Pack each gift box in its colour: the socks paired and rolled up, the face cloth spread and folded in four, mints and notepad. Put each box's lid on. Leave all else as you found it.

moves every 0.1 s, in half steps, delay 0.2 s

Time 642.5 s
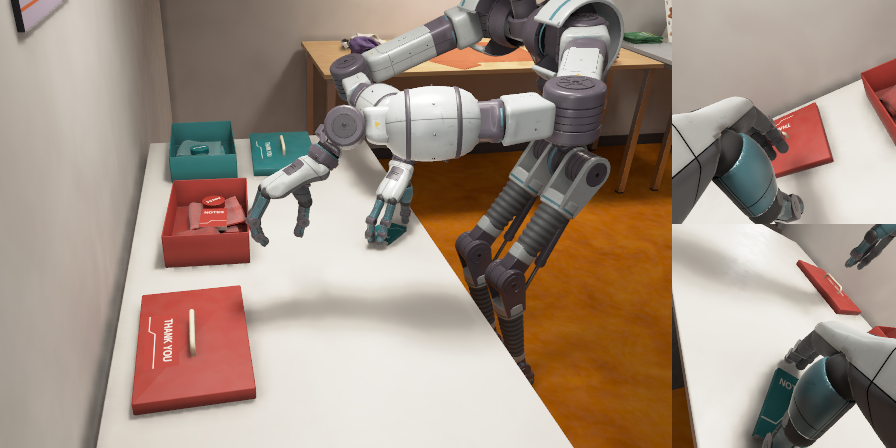C528 R541687604498600498442498419119t521486652i530628654m506630654e516624735 L477652530493600496589508545062t521483653i530401655m506401655e619588544

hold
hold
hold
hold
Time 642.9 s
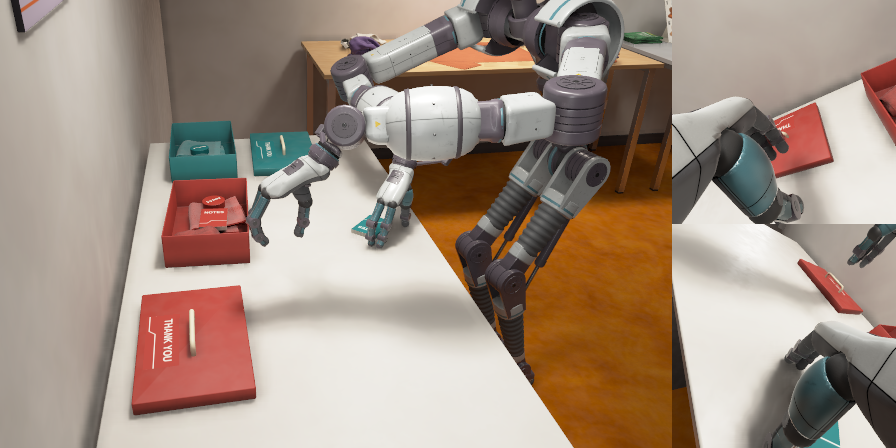C528 R541689604498600498442497419119t521486652i530628654m506630654e516625735 L477652530493600496589508545062t521483653i530401655m506401655e619588544

R494490505t501500500
R491478507
R489470509
R489472511
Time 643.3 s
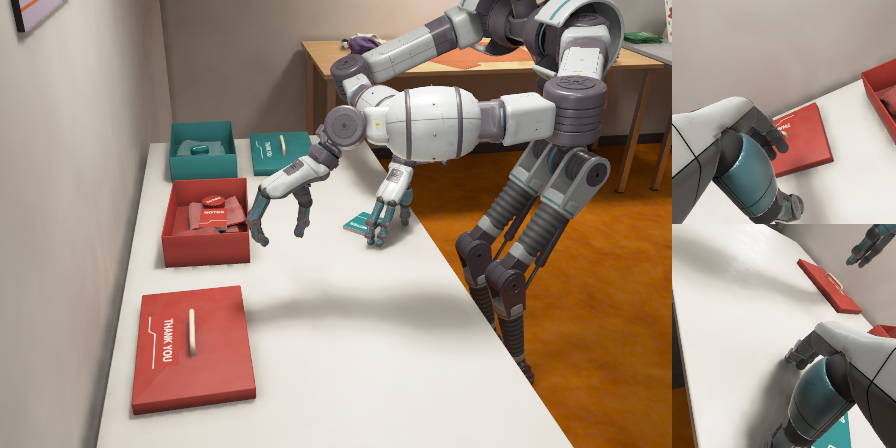C528 R540688605498600498442497419119t521486652i530628654m506630654e516625736 L477652530493600496589508546062t521483653i530401655m506401655e619588544

R476482520e488478525
R463494532
R457498536
R457502538
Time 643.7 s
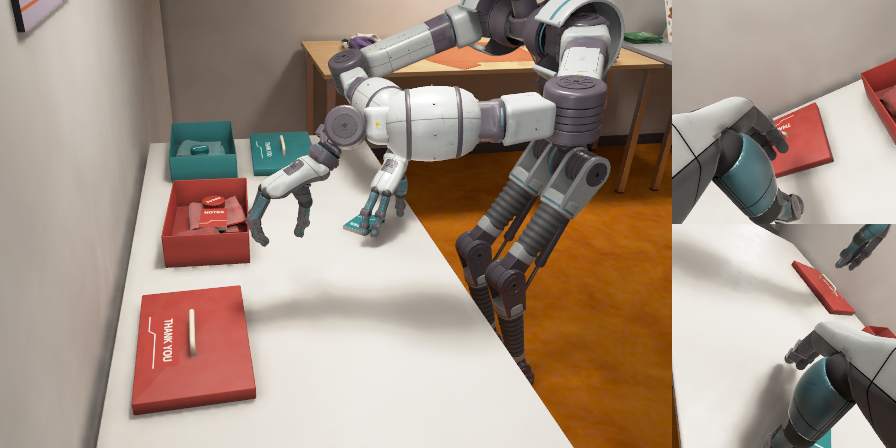C528 R536683608498600498442497419119t522486652i530628654m506630654e514621739 L477652530493600496589508545062t521483653i530401655m506401655e619588544

R457498538
R461500536e492484541
R474506522e494490527
R487512511
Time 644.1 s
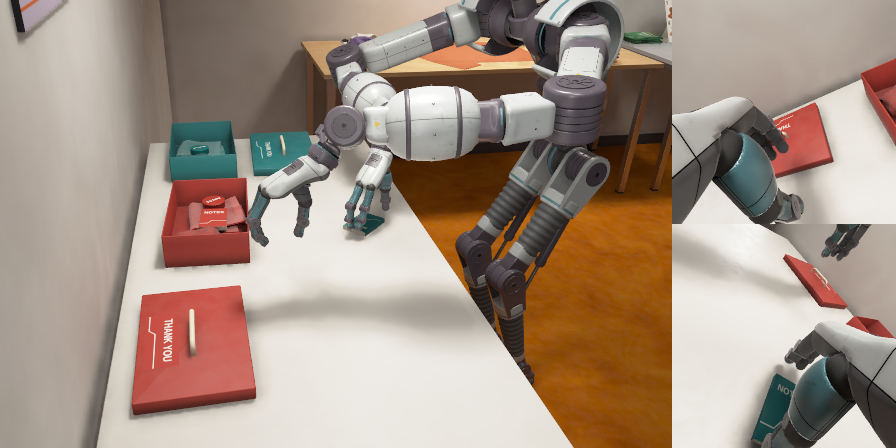C528 R527683617498600498442497419119t522486652i530628654m506630654e512619749 L477652530493600496589508545062t521483653i530401655m506401655e619588544

R494518505
R494516505
R498516502
R500514502
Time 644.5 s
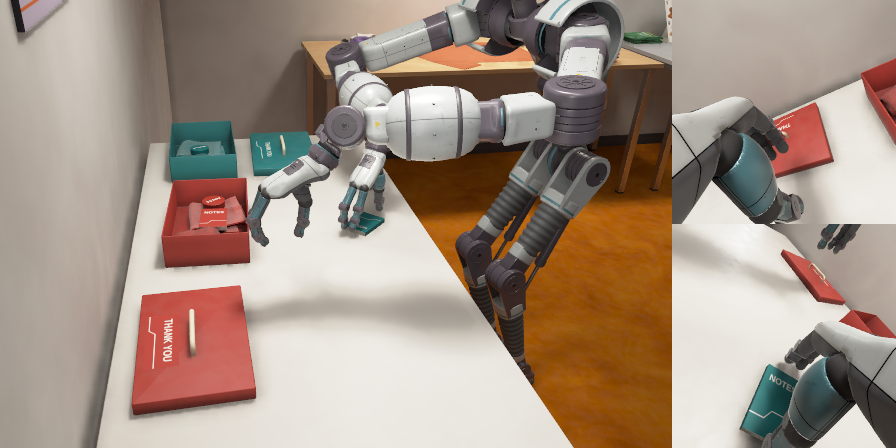C528 R524686619498600498442497419119t522486652i530628654m506630654e512619754 L477652530493600496589508545062t521483653i530401655m506401655e619588544

R500514500
R500514500
hold
hold
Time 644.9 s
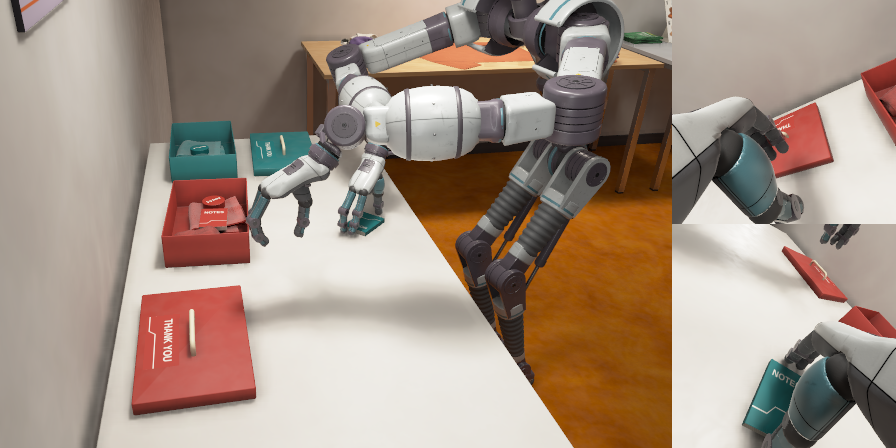C528 R524689620499600498442498419119t522486652i530628654m506630654e513621754 L477652530493600496589508545062t521483653i530401655m506401655e619588544

hold
hold
Rt499501500
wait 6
Rt501500500
Rm501499501
hold
Rt501501500
R500504500502498498500
Rt500502500
Rt500501501
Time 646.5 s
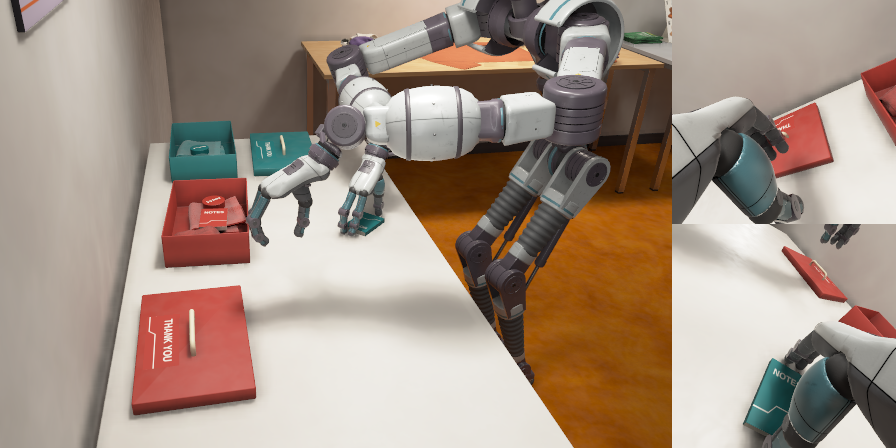C528 R524689620498600498442497419119t522486652i530628654m506630655e513621754 L477652530493600496589508545062t521483653i530401655m506401655e619588544

Rt499499501
hold
Rt500499500
hold
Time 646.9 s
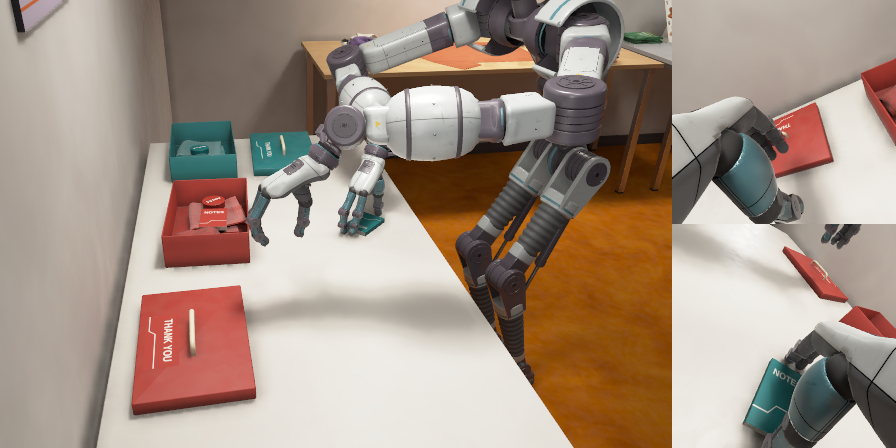C528 R524689620498600498442497419119t522487652i530628654m506630655e513621754 L477652530493600496589508545062t521483653i530401655m506401655e619588544

Rt500499500m500500499
Rt500501500i500499500m500499499
Rt500502501
Rt500509503i500496502m500495501
Rt500512503i500496501m500494501
Rt500514503i500494501m500493501
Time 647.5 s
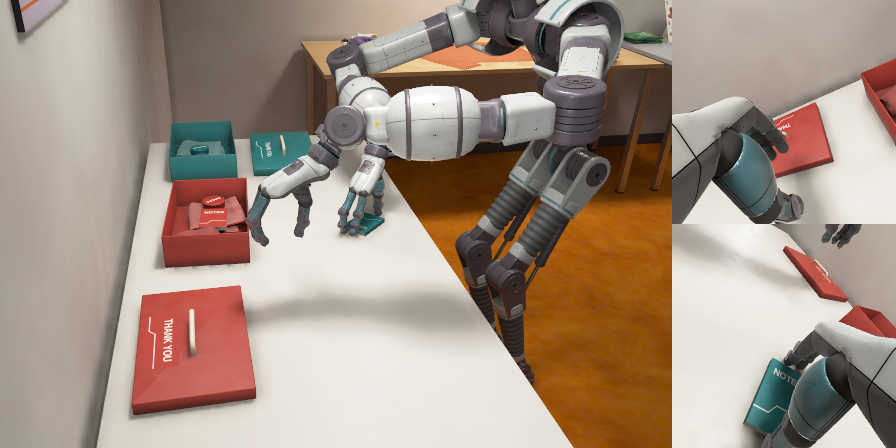C528 R524689620499600498442498418119t521487652i529624655m506631654e513621754 L477652530493600496589508545062t521483653i530401655m506401655e619588544

Rt500514503i500493501m500493501
Rt500511502i500494501
Rt500508501i500497500
Rt500502500i500500499m500498500
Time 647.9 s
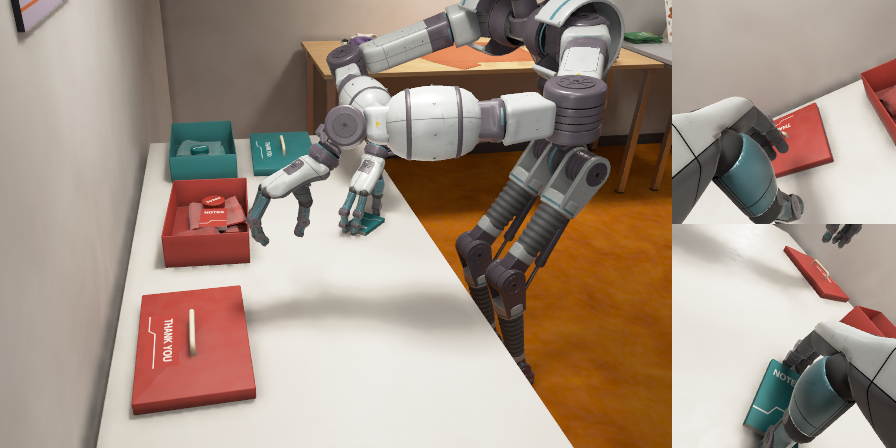C528 R524689620499600499442498418103t521498655i529617656m506625655e513621754 L477652530493600496589508545062t521483653i530401655m506401655e619588544

Rt501507501i500497500m500497500
Rt501508501m500496500
Rt501510501i500495500m500495500
Ri500496500
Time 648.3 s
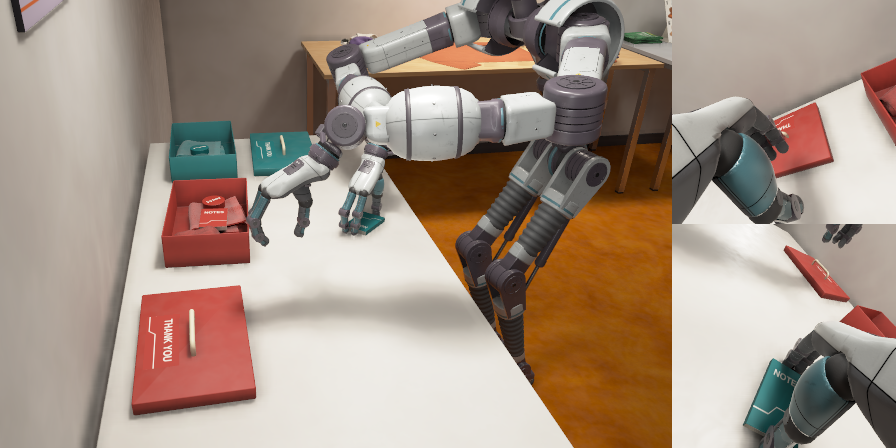C528 R524689620499600499442499418102t521498655i529617656m506624654e513621754 L477652530493600496589508545062t521483653i530401655m506401655e619588544

Rt501511501i500495501
R498506498t501512501i500495501
Ri500494501m500497501
hold
